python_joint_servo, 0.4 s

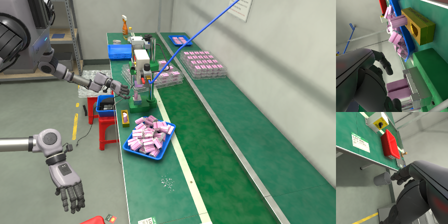R joints -47 26 122 -35 -71 63, 190 -479 172, -19 -40 -90, 77 -62 12, 96, tips 15 -12 123, 26 105 124, 5 106 125, -16 106 122, -40 102 103. L joints -16 15 75 -53 40 -16, 443 273 114, 93 6 -35, -11 99 -13, 30, tips 15 -15 109, 24 -78 110, 5 -43 74, -11 -40 66, -27 -38 60. Torso joints 572. Base. Camera 408 -933 912, 19 76 -61, 98 -18 8
right.servo_j([-0.827, 0.450, 2.132, -0.607, -1.243, 1.102])
right.gripper.move(0.096)
right.move_thumb(0.015, -0.012, 0.123)
right.move_index(0.026, 0.105, 0.124)
right.move_middle(0.005, 0.106, 0.125)
right.move_ring(-0.016, 0.106, 0.122)
right.move_little(-0.040, 0.102, 0.103)
left.servo_j([-0.281, 0.268, 1.302, -0.930, 0.703, -0.271])
left.gripper.move(0.030)
left.move_thumb(0.015, -0.015, 0.109)
left.move_index(0.024, -0.078, 0.110)
left.move_middle(0.005, -0.043, 0.074)
left.move_ring(-0.011, -0.040, 0.066)
left.move_little(-0.027, -0.038, 0.060)
torso.move(0.572)
base.move(0.000, 0.000, 0.000)

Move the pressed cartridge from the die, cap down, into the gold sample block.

left.servo_j([-0.275, 0.266, 1.301, -0.941, 0.696, -0.262])
left.move_thumb(0.016, -0.015, 0.109)
left.move_middle(0.005, -0.043, 0.075)
left.move_ring(-0.011, -0.040, 0.067)
